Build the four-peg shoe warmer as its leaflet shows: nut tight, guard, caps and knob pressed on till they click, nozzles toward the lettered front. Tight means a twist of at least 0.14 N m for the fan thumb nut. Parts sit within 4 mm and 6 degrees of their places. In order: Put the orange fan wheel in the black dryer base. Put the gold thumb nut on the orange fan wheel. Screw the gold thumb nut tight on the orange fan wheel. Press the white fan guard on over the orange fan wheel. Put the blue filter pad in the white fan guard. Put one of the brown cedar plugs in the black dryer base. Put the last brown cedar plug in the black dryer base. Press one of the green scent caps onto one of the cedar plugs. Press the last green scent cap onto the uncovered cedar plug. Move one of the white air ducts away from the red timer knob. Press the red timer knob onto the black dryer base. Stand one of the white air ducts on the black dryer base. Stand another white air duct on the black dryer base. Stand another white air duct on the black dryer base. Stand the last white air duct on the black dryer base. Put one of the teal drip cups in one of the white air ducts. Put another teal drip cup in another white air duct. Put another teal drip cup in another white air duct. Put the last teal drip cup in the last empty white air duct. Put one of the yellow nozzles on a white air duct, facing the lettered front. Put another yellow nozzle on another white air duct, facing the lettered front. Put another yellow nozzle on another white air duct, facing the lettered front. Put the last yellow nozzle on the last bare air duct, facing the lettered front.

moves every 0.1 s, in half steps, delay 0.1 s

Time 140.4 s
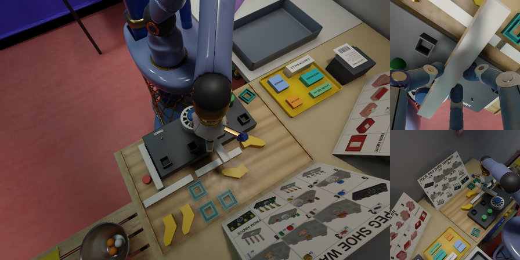C567 R506638305498600504414500450025t500476647i515512644m485512645e506542378

R617512544495504493500e530506544
R615522545495504493500e534512538
R613530545
R613538543499502496500
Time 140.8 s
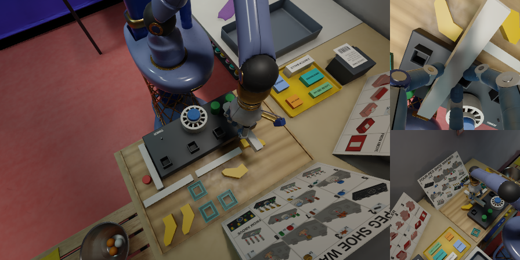C567 R531642315501600500412501452025t500476647i515512644m485512645e513545387

R611544543i498494498m503493497
R607552542
R598560539
R577572532i497495498m504495498
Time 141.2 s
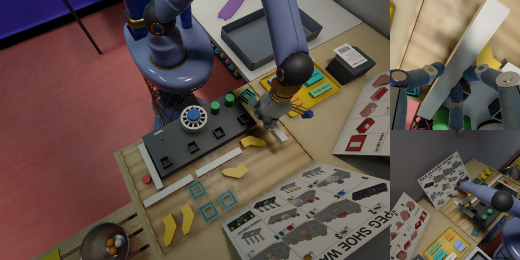C567 R552652323502600500412502452025t500476647i515511644m485511644e521551390

R549576519e538548501
R523562509
R508542503
R500520500
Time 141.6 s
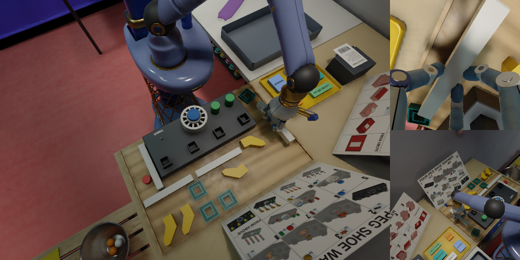C567 R562666327502600500412502452025t500476647i515512644m486512644e529561391

R498506498
hold
hold
hold
hold
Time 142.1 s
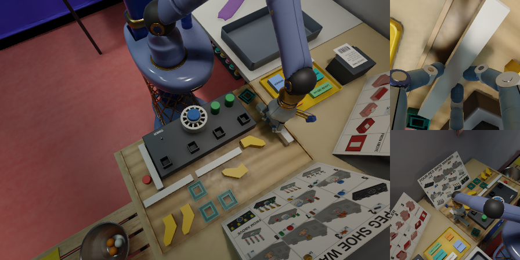C567 R562668327503600500412502452025t500476647i515512644m486512644e530562390

R500502500
R500506500
R500510500
R500510500
R500510500
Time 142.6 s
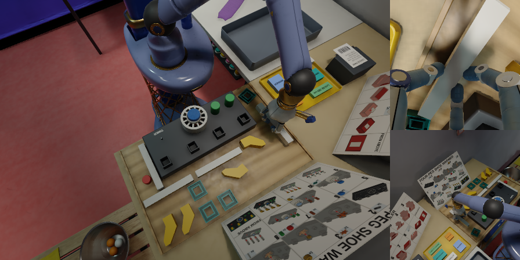C567 R562669327503600500412502452025t500476647i515512644m486512644e530563390

R500510500
R500512500
R500512500m503493497
R500510500
